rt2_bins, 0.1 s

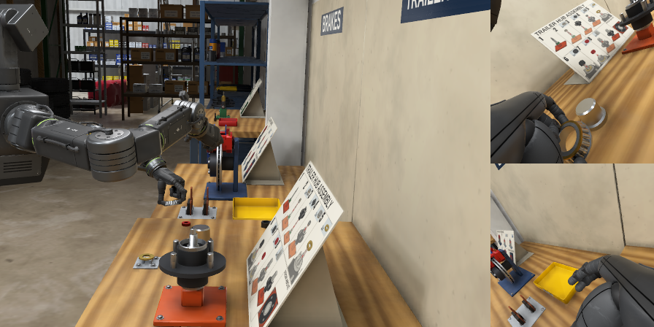R 523 -214 1110, 8 85 -53, 98 -17 -14, 65, tips 13 0 105, 20 77 106, 5 77 106, -9 34 56, -18 33 51. L 447 -190 922, 0 -30 -95, -49 83 -26, 26, tips 13 -13 91, 13 -66 91, 5 -38 53, -9 -35 47, -18 -35 43. Base. Camera -178 -1560 1368, 52 83 -21, 85 -53 2

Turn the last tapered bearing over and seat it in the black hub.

0 128 125 129 135 132 129 136 129 141 126 127 121 127 128 122 126 128 128 126 129 128 127 131 127 138 114 128 128 219 128 128 128 128 128 128 128 128 128 128 128 128 128 128 128 128 128 128
